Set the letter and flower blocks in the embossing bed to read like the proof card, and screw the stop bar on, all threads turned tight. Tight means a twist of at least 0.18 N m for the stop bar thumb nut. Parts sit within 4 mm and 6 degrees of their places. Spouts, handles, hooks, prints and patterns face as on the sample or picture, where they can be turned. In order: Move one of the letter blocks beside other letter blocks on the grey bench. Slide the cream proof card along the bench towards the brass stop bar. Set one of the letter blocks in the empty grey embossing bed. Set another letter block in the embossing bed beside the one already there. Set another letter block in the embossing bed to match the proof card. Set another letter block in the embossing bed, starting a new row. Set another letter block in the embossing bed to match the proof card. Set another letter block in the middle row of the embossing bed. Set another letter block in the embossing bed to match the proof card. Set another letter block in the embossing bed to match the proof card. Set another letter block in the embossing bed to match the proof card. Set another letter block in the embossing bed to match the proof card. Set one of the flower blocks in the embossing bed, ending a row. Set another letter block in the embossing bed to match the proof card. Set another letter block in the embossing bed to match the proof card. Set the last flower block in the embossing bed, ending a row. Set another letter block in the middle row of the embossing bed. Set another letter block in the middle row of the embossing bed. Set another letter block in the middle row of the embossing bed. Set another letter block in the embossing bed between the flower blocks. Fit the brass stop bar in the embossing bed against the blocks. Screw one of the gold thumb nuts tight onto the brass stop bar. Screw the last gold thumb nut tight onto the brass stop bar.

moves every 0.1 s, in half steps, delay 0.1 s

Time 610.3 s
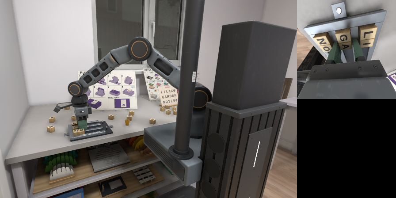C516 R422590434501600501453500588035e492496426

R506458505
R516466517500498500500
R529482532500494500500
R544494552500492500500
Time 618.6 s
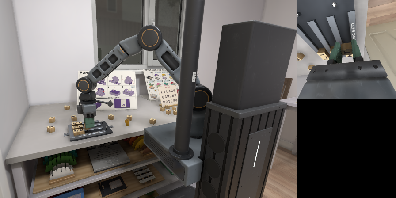C516 R433586426499600499547500411028e502486423

R500524500
R500522500
R500516500
R500514500502500501500
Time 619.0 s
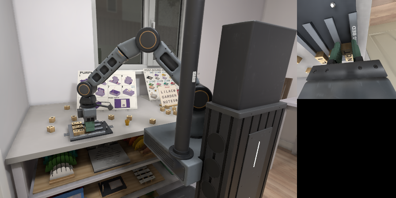C516 R433590426499600499547500412028e500488423

R497512501
R496502498
R495500497
hold
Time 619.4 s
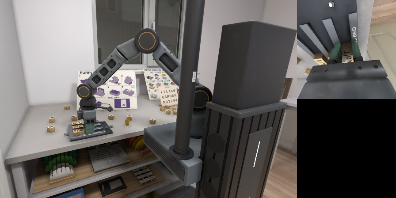C516 R432592426499600500547500412028e499489423

R497498501
hold
hold
R499500502500500500510
R499500502500500500507
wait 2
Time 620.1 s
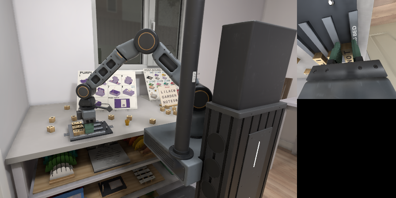C516 R432592426499600500547500412028e498489423

R500498500
hold
hold
hold
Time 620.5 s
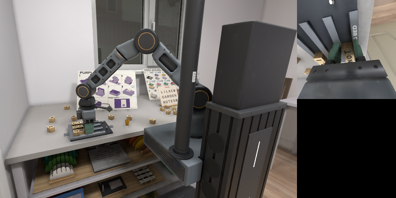C516 R432592426499600500547500412035e498489423

R500490500
R502478501
R504464502
R506458505
R518468518
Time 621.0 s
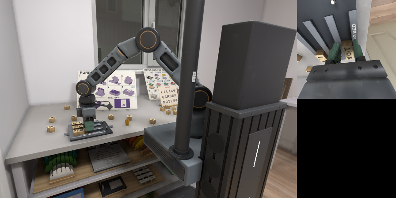C516 R432588426499600500547500412035e500487423

R531482533
R549494550
R566498565
R580498579
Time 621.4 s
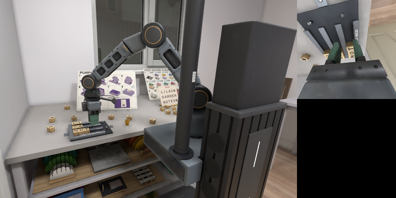C516 R438583432499600500547500412035e506482425

R587498586
R588500589
R591500588
R591500588
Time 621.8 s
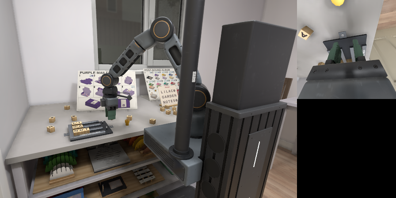C516 R456583449499600499547500412035e517476431

R590500590
R590500590
R590500590
R588500589
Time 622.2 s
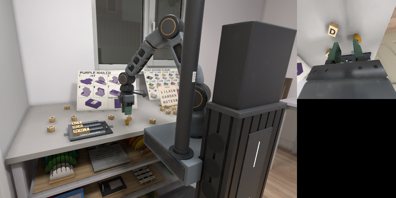C516 R475583468499600499547500412035e526473437

R588500589
R590500590
R590500590
R590500590501502498500
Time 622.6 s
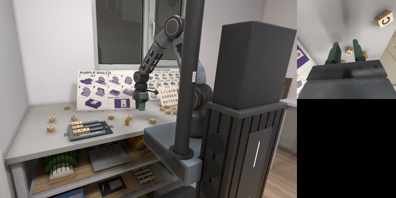C516 R494583486499600499547500412035e534472443

R590500590
R589500592
R589500592502500501512
R583504585
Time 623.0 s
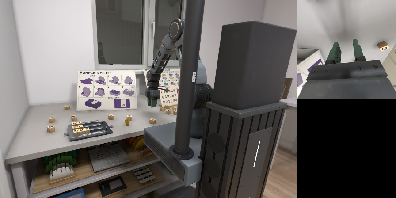C516 R513583504499600499546500411035e539473451

R574506576501500498500
R559510562
R543514545
R525518526
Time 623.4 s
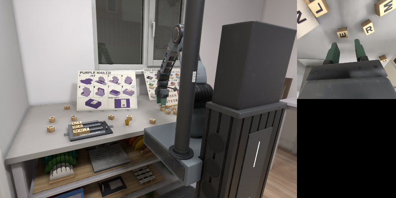C516 R528584520499600499546500411047e544477460

R512518512
R503514504
R501508503
hold
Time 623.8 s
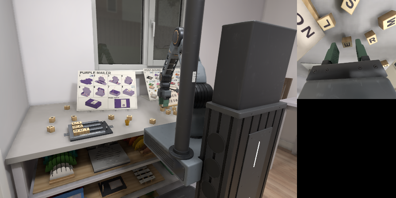C516 R532587523500600499546500411047e545479464

hold
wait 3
R501506498
R501512498
R501518498
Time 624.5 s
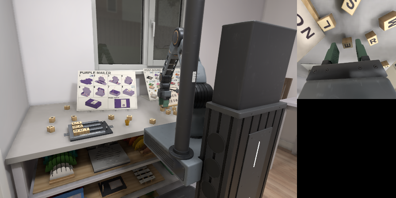C516 R532588523500600500546500411047e545479464

R503520499
R503520499
R500518500503500499476
R500512500
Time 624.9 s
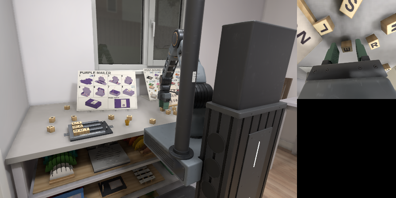C516 R532592523500600499546500411047e545481466

R500506500500500500500
hold
hold
hold
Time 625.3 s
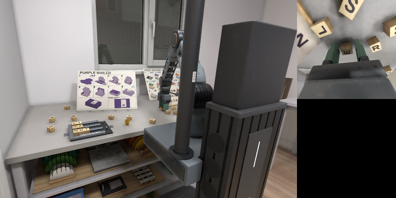C516 R532594523500600500546500411040e544482467

hold
hold
hold
R500482500
R498462499
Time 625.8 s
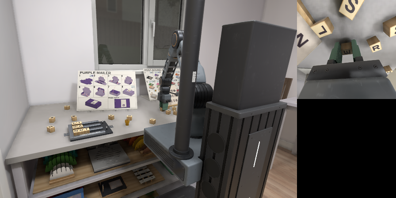C516 R532594523500600500546500411028e544482467

R497440496
R493432492
R479448479
R464472465
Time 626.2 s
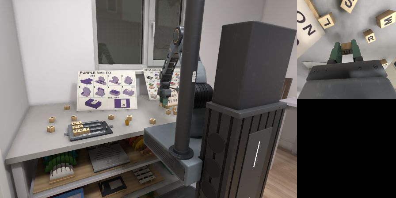C516 R531583522500600500546500411028e545477460

R445490444
R430496429
R418500416
R412500411
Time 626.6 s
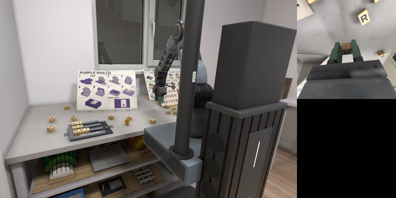C516 R521579511500600500546500411028e543473452

R409500407
R407500406
R407500406
R407498406
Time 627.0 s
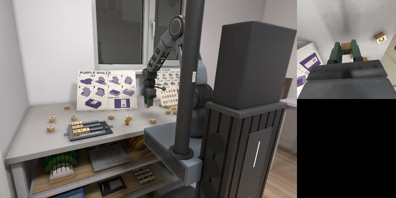C516 R502579492500600501547500411028e538471443

R406498406
R406500406
R407500406
R406498406
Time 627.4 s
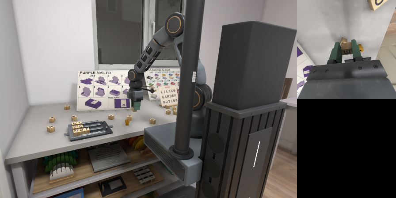C516 R483579473500600501547501411028e532471437

R406500406
R407500406497498501500
R407500406
R407500406
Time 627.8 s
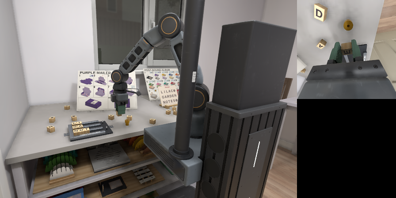C516 R463579453500600501547501412028e523473432

R411502413
R420504422
R435510437
R452514452500500500500
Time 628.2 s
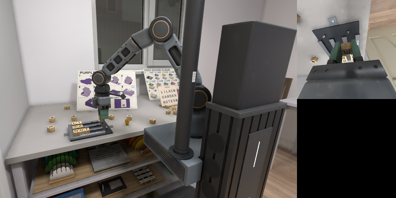C516 R445579435500600500547500412028e512478426

R471518473
R486518487
R495514496
R498510499
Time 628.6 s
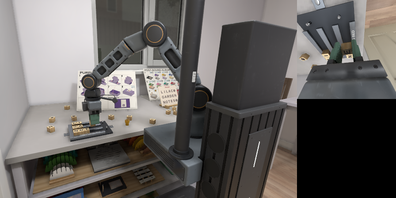C516 R438582429500600500547500412028e506482423

hold
hold
hold
hold
hold
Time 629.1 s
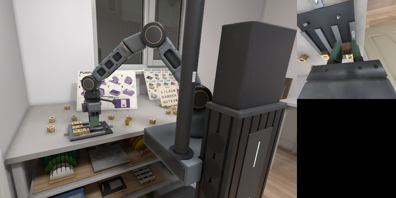C516 R438584428500600500547500412028e505483423

R499506502
R501514503499500502500
R501522503
R501526503499500502500
R500524500
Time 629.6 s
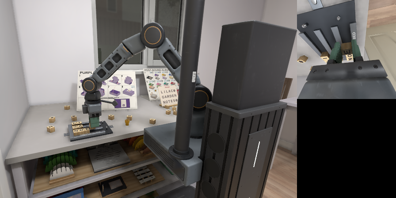C516 R438586429499600500547500412028e504484424

R500520500
R500514500
R500512500
R497512501
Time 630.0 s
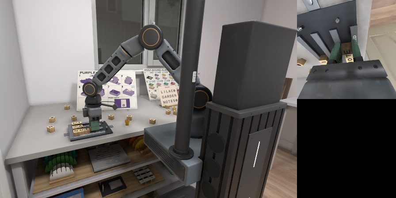C516 R438590429498600500547501412028e503485424

R496504498
R496500498
R496500498
hold
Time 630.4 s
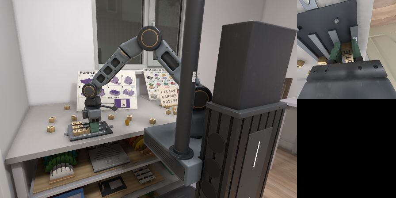C516 R437592428499600500547500412028e502486424

hold
hold
R499498502500500500510
R499498502500500500507
hold
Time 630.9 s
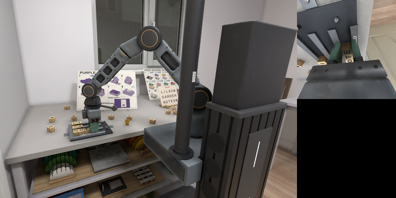C516 R437592428499600500547500412028e501486424

R500500500
hold
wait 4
R500488500
R500476500
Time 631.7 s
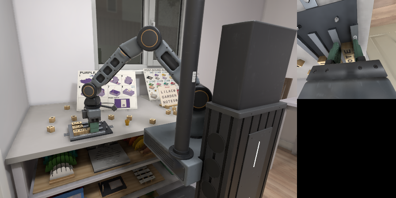C516 R437592428499600500547500412035e501486424

R503464504
R509460509500498500500
R524468520500496500500
R542482533500492500500
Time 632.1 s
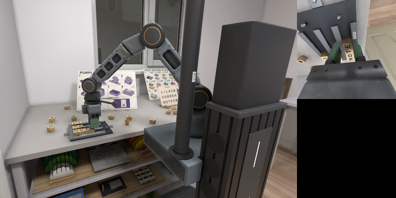C516 R437586429499600500547500412035e505483424

R562494552500488500500
R578498569500484500500
R591500579500482500500
R597500585501480498500
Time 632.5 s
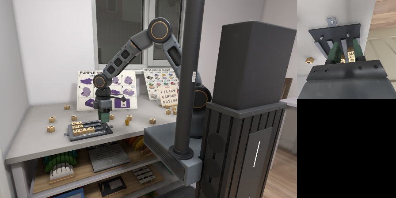C516 R450583439498600499555500416035e513477428

R602500587501478498500
R602500587501478498500
R601500586501480498500
R601500586502480501500
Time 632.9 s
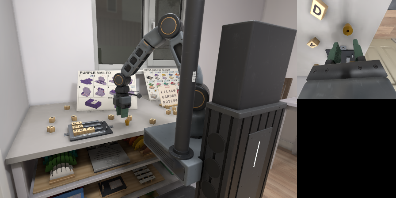C516 R471583457499600499567500426035e525472433

R602500587502480501500
R603500590501478498500
R600500588501478498500
R600500588501480498500
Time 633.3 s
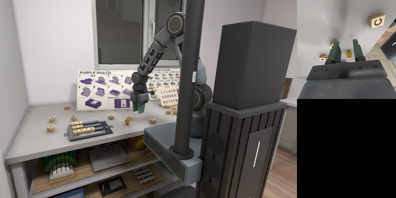C516 R492583475499600499577501436035e535470438

R603500590501480498500
R603500590501478498500
R601500589503478499500
R601500589503480499500
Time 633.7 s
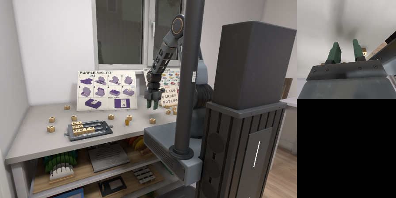C516 R513583493499600499586500449035e541470444

R601500589501480498500
R601500589501480498512
R598502587501480498500
R589506578501482498500
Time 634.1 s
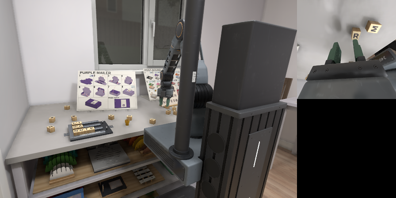C516 R531583508499600499592500460035e547473453

R572510563501484498500
R553514548503488499500
R530518530
R515518514501498498500
